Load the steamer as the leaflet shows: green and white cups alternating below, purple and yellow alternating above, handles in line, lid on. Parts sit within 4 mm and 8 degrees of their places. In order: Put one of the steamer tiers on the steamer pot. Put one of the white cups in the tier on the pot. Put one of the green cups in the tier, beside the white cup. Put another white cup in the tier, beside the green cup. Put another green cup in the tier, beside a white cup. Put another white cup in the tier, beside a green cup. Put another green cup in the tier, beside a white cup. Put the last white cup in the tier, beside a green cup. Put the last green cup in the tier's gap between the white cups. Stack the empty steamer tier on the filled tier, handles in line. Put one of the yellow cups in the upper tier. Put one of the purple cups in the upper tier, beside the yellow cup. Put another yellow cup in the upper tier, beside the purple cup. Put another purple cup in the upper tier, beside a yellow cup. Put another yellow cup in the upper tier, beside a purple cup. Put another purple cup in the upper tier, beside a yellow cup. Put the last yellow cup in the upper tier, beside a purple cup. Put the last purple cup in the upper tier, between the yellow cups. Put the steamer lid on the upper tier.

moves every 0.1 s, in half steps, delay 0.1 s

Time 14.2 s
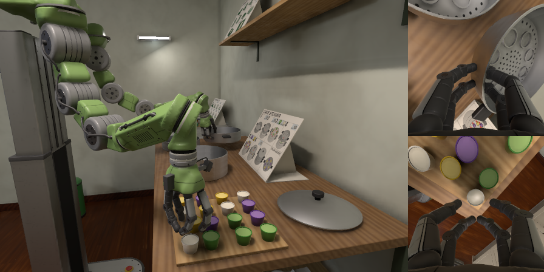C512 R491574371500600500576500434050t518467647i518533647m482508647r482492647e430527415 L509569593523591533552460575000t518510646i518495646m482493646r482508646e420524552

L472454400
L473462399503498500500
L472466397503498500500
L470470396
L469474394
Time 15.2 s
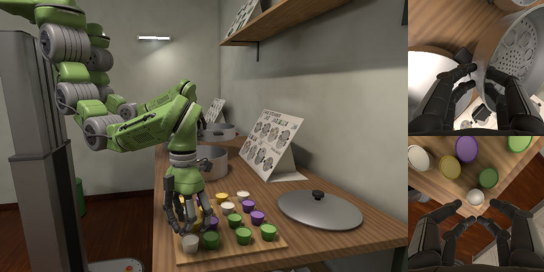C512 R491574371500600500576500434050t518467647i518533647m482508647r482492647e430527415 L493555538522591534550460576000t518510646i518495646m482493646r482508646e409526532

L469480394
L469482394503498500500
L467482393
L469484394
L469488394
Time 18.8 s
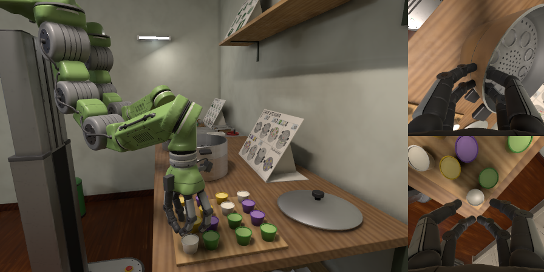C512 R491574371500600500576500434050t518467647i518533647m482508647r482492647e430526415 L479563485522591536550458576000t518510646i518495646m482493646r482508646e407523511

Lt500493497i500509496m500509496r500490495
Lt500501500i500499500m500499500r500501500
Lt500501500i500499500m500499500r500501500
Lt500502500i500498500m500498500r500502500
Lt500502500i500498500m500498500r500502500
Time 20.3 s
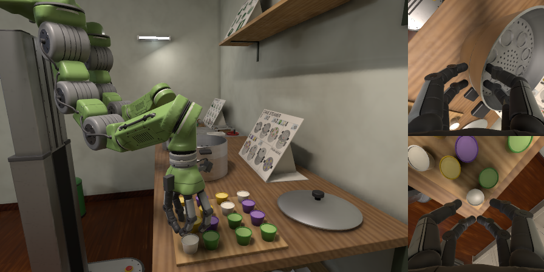C512 R491574371500600500576500434050t518467647i518533647m482508647r482492647e430526415 L479558486522591536550458576029t518523646i518477646m482477646r482523647e407521511

L505398526500508500500
L511396550500514500500
L518412574500520500500
L526450603500526500500
L529488621501530501500e487516556
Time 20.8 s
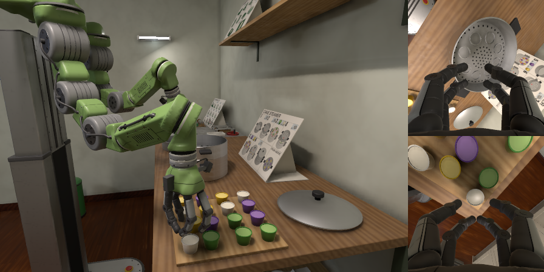C512 R491574371500600500576500434050t518467647i518533647m482508647r482492647e430526415 L483536500528591531561458568029t518523646i518477646m482477646r482523647e407512518

L528514631503532500500
L523522629501532499500
L515528632501532499500
L508530633501532499500
L498530632501532499500
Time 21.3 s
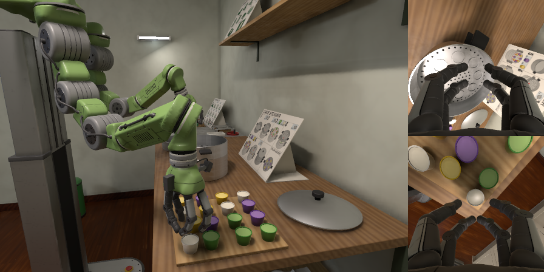C512 R491574371500600500576500434050t518467647i518533647m482508647r482492647e430526415 L490542534535591522578458547029t518523646i518477646m482477646r482523647e401521533

L489528631500532500500
L482528633500532500500
L475530631501532499500
L467528628501532499500
R497502500 L457530626500532500500
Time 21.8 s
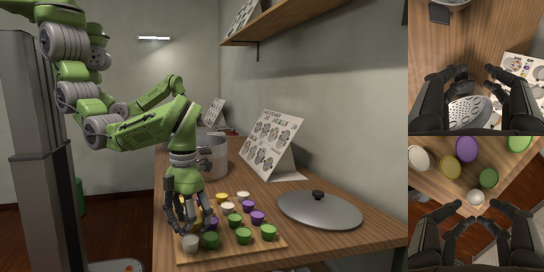C512 R491574371500600500576500434050t518467647i518533647m482508647r482492647e430526415 L486550568540591510588459522029t518523646i518477646m482477646r482523647e393526544

R496520501 L450528625501532499500
R496540501 L443530620501532499500
R497548503 L435530614500532500500
R499544501 L426530611500532500500
R497532503 L418530605501532501500
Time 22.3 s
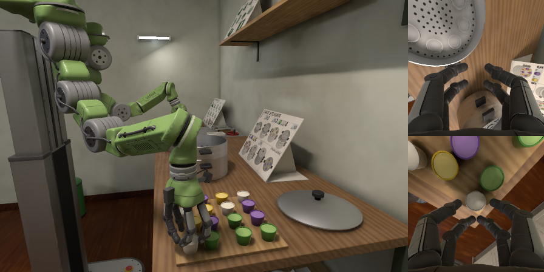C512 R491583371499600500576501434050t518467647i518533647m482508647r482492647e429529416 L471558598542591497591458495029t518523646i518477646m482477646r482523647e390526553

R496518501 L414530601503532500500
R497508500 L407528597503532500500
L406530592501530501500
L404528588501522501500
L406528581501516501500
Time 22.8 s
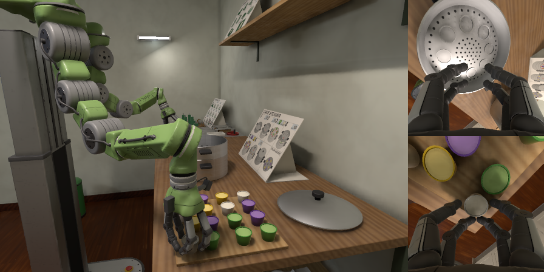C512 R491586371500600500576500434050t518467647i518533647m482508647r482492647e428530416 L448565623540591486586458472029t518523646i518477646m482477646r482523647e387523565

L420522564
L439518546
L462510530501500501500
L477506516
hold
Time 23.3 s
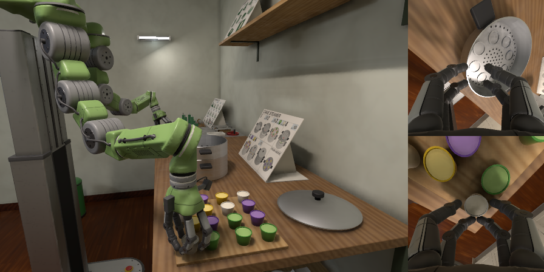C512 R491586371500600500576500434050t518467647i518533647m482508647r482492647e428530416 L434570635539591485585458468029t518523646i518477646m482477646r482523647e385522572

L496500501
hold
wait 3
R499498499 L500498497
hold
hold
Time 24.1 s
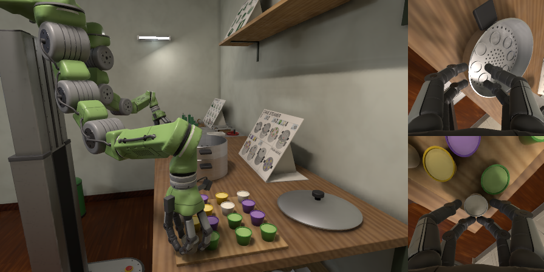C512 R491586371500600500576500434050t518467647i518533647m482508647r482492647e429530416 L434570635539591485585459468029t518523646i518477646m482477646r482523647e385522572

L499500499
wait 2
Rt500509500i500491500
hold
Ri500493500
hold
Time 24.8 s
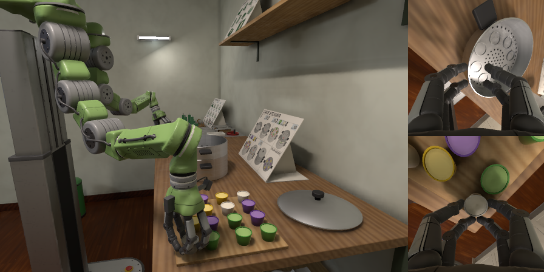C512 R491586371500600500576500434037t518474647i518527647m482508647r482492647e429530416 L434570635539591485585459468029t518523646i518477646m482477646r482523647e385522572

Rt500503499i500495499
Rt500505498i500493498
Rt500506497i500491498
Rt500506497i500489497
Rt500507498i500488497
Ri500487496
hold
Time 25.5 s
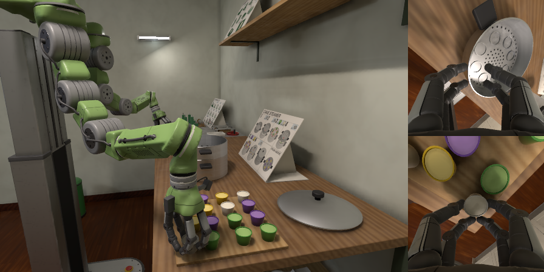C512 R491586371500600500576500434035t518475646i518526647m482508647r482492647e429530416 L434570635539591485585459468029t518523646i518477646m482477646r482523647e385522572

hold
R498470504
R500438514
R500412541500496500500
R501404571500492500500
